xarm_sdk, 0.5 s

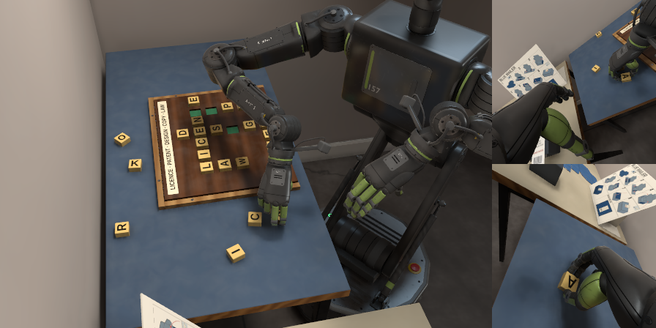R 435 -71 23, 0 0 -100, 86 51 0, 29, tips 15 24 124, 24 68 125, 6 68 125, -10 40 63, -21 39 57. L 403 142 220, 1 0 -100, -87 50 -1, 96, tips 15 12 123, 21 -106 124, 4 -106 125, -13 -107 122, -28 -104 102. Base. Camera 1100 395 1016, -53 -46 -71, -66 75 0
right.set_servo_cartesian([435.5, -71.0, 23.2, -180.0, 0.0, 120.9])
right.set_gripper_position(257)
right.move_thumb(14.8, 23.9, 124.1)
right.move_index(23.8, 68.1, 125.3)
right.move_middle(6.0, 67.9, 125.0)
right.move_ring(-9.7, 40.2, 63.0)
right.move_little(-20.9, 39.0, 57.0)
left.set_servo_cartesian([403.1, 142.1, 220.4, -179.4, 0.2, -119.8])
left.set_gripper_position(850)
left.move_thumb(15.1, 12.0, 123.1)
left.move_index(21.1, -105.7, 124.2)
left.move_middle(4.0, -106.2, 125.3)
left.move_ring(-12.5, -106.9, 121.6)
left.move_little(-28.1, -104.4, 102.2)
base.move(0.0, 0.0, 0.0)

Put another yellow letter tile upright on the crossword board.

right.set_servo_cartesian([433.4, -73.1, 56.2, -179.8, 0.0, 121.6])
right.set_gripper_position(124)
right.move_thumb(16.6, 41.0, 119.7)
right.move_index(22.8, 60.9, 123.6)
right.move_middle(5.6, 60.5, 122.6)
right.move_ring(-9.6, 40.8, 57.9)
right.move_little(-20.8, 39.8, 52.9)
left.set_servo_cartesian([403.4, 142.0, 220.3, -179.4, 0.2, -119.8])
